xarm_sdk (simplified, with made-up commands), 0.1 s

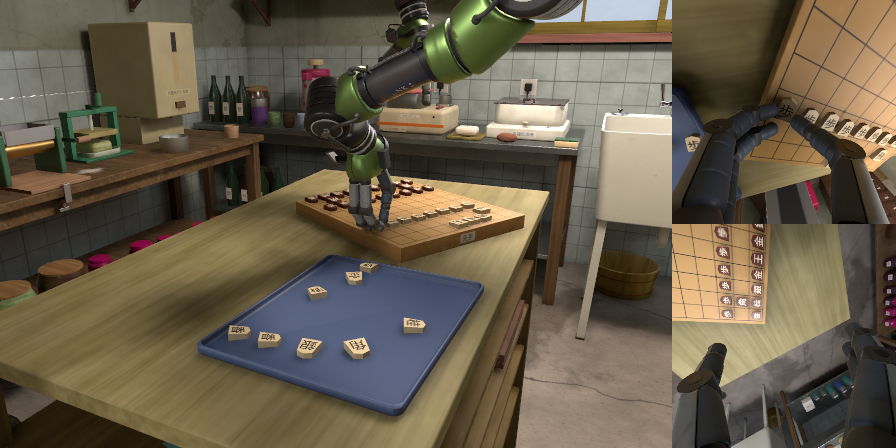R 745 -199 250, 26 0 -96, 96 -11 26, 126, tips 0 -75 146, 12 74 147, -12 74 147. L 591 124 50, -8 -21 -98, 0 -98 21, 13, tips 0 16 145, 12 -16 147, -12 -13 146. Base. Camera 81 911 349, 58 -75 -31, -79 -61 -1
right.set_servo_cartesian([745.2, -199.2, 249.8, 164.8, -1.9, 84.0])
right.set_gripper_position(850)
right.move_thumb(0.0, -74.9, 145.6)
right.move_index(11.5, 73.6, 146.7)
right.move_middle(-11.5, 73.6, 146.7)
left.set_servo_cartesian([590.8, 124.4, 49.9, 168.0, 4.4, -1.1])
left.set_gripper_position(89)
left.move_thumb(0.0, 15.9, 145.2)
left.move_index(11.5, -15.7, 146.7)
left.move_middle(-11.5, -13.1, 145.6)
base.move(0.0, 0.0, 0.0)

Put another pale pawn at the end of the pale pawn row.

right.set_servo_cartesian([745.2, -199.3, 249.6, 164.8, -1.8, 84.0])
left.set_servo_cartesian([590.7, 124.3, 49.9, 168.0, 4.4, -1.1])
left.set_gripper_position(64)
left.move_thumb(0.0, 13.6, 144.4)
left.move_index(11.5, -12.7, 145.7)
left.move_middle(-11.5, -12.6, 145.6)
base.move(0.0, -0.1, 0.0)
